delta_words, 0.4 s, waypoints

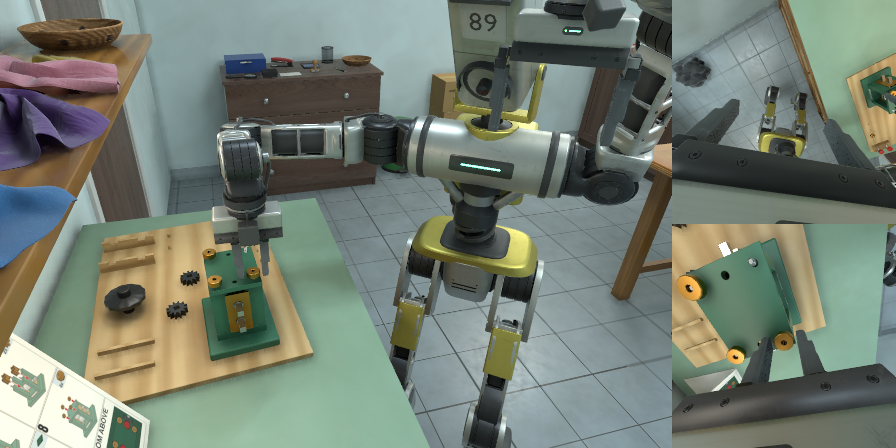R -149 493 671, 0 100 0, 98 0 21, 32. L 247 181 522, 0 100 0, -91 0 40, 110. Base. Camera 1486, 0 51 86, 100 0 0

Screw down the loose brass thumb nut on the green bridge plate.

R right 0 ccw 54 L right 0 B500500500
